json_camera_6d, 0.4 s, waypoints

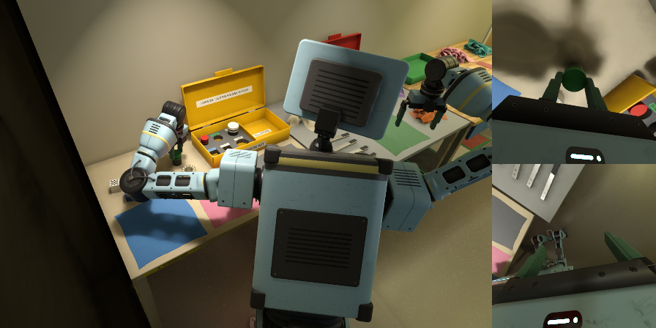R 595 -140 1137, -4 74 67, 99 10 -5, 110. L -293 -47 1357, -11 72 69, 47 -57 67, 43. Base. Camera 1742, 4 -75 -67
{"right": {"position": [0.595, -0.140, 1.137], "rotation": [0.103, -0.661, 0.744, 0.994, 0.096, -0.053], "gripper": 0.110}, "left": {"position": [-0.293, -0.047, 1.357], "rotation": [-0.873, -0.402, 0.276, 0.474, -0.571, 0.670], "gripper": 0.043}, "base": [0.000, 0.000, 0.000]}

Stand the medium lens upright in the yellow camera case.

{"right": {"position": [0.595, -0.140, 1.137], "rotation": [0.103, -0.661, 0.743, 0.994, 0.096, -0.053], "gripper": 0.110}, "left": {"position": [-0.291, -0.073, 1.333], "rotation": [-0.873, -0.403, 0.275, 0.474, -0.570, 0.671], "gripper": 0.033}, "base": [0.000, 0.000, 0.000]}
